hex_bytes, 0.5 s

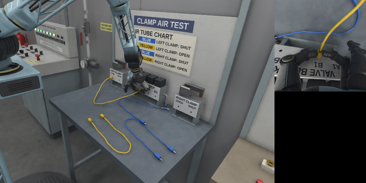R 39 503 1062, 19 94 30, -84 0 55, 10, tips 0 -19 157, 30 94 177, 0 14 160, -30 94 176. Camera 577, 2 43 90, 100 -5 0

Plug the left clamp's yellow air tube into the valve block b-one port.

8688147D6800800801FFF800800800800800800800800800800800800
